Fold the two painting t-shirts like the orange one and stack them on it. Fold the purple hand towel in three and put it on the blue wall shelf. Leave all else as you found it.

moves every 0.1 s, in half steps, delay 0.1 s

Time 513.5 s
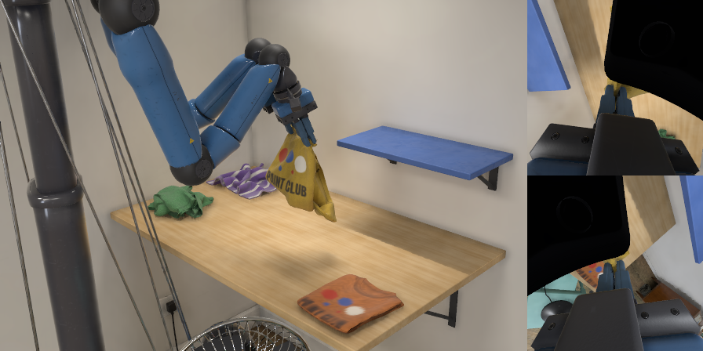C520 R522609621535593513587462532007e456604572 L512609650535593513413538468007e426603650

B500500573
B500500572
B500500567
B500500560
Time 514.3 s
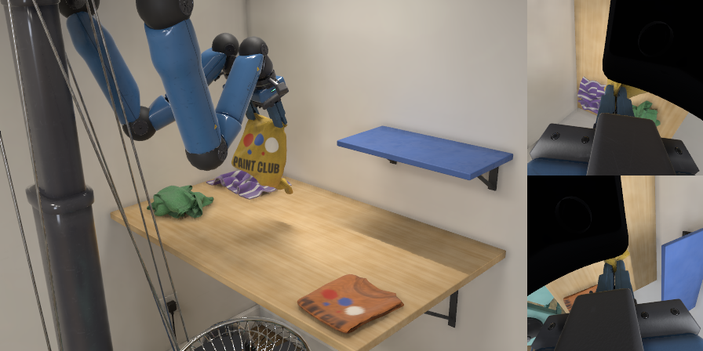C520 R505609664529593525570462560007e460604593 L485609687529593525430538439007e406603657

hold
hold
hold
hold
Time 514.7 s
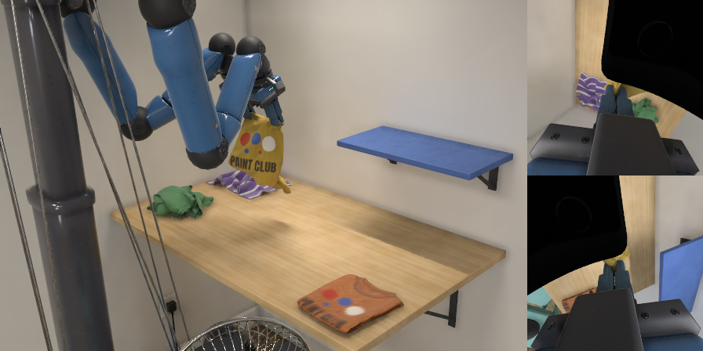C520 R504609665528593525570462561007e460604593 L484609687528593525431538439007e406603657

hold
hold
hold
hold
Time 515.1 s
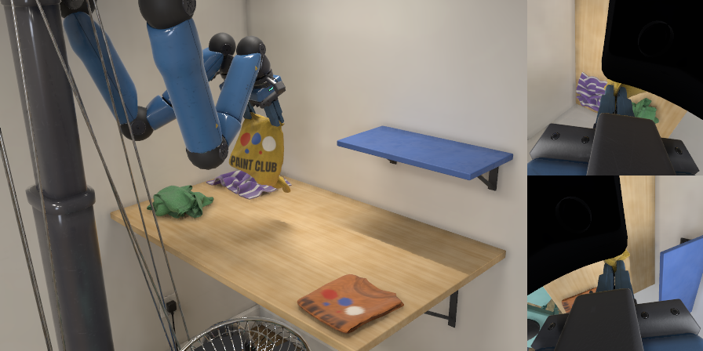C520 R504609665528593525570462561007e460604593 L484609688528593525431538439007e406603657

hold
hold
hold
hold
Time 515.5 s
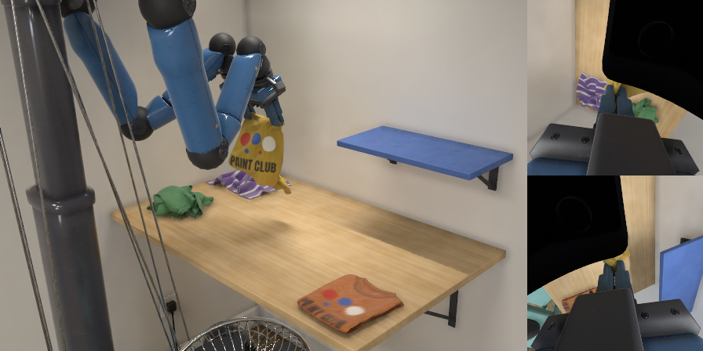C520 R504609664528593525570462561007e460604593 L484609687528593525431538439007e406603657

hold
hold
hold
hold
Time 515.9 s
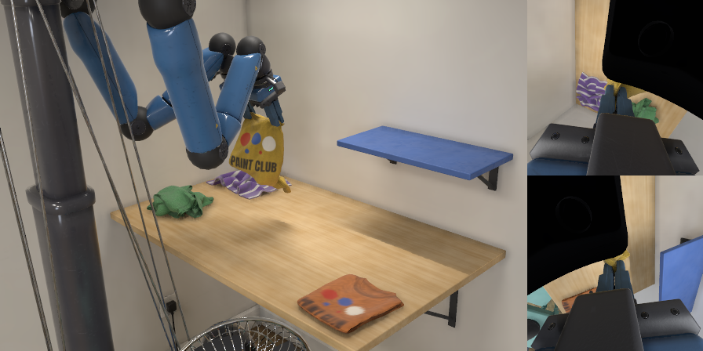C520 R504609665528593525570462561007e460604593 L484609687528593525431538439007e406603657

hold
hold
hold
hold
